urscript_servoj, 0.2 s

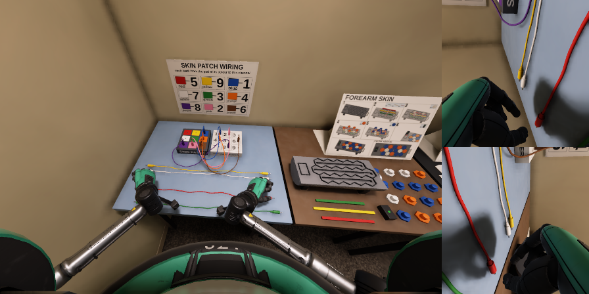R joints 0 22 -53 108 -49 -101 36, 323 -188 45, -2 -77 -64, 100 -6 5, 7, tips 16 31 125, 15 63 126, 6 44 74, -10 40 66, -21 39 60. L joints -13 39 -29 114 -38 -76 32, 365 343 46, 8 76 -64, -100 6 -6, 7, tips 15 -31 124, 15 -63 125, 6 -44 74, -10 -40 66, -21 -39 59. Torso joints 365. Base. Head 0 49. Camera 89 0 618, 64 0 -77, 0 -100 0
servoj([0.0074, 0.3804, -0.9308, 1.8805, -0.8476, -1.7678, 0.6295]) # right
rq_move(236) # right
set_thumb([0.016, 0.031, 0.125]) # right
set_index([0.015, 0.063, 0.126]) # right
set_middle([0.006, 0.044, 0.074]) # right
set_ring([-0.010, 0.040, 0.066]) # right
set_little([-0.021, 0.039, 0.060]) # right
servoj([-0.2273, 0.6840, -0.5009, 1.9983, -0.6577, -1.3180, 0.5568]) # left
rq_move(235) # left
set_thumb([0.015, -0.031, 0.124]) # left
set_index([0.015, -0.063, 0.125]) # left
set_middle([0.006, -0.044, 0.074]) # left
set_ring([-0.010, -0.040, 0.066]) # left
set_little([-0.021, -0.039, 0.059]) # left
set_torso([0.365])
set_base([0.000, 0.000, 0.0000])
set_head([0.0016, 0.8488])

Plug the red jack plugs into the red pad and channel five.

servoj([0.0000, 0.3782, -0.9328, 1.8604, -0.8496, -1.7546, 0.6502]) # right
rq_move(235) # right
set_index([0.015, 0.063, 0.125]) # right
set_little([-0.022, 0.039, 0.059]) # right
servoj([-0.2261, 0.6755, -0.5076, 1.9689, -0.6646, -1.3026, 0.5680]) # left
rq_move(234) # left
set_thumb([0.015, -0.030, 0.125]) # left
set_index([0.015, -0.063, 0.126]) # left
set_head([0.0012, 0.8478])
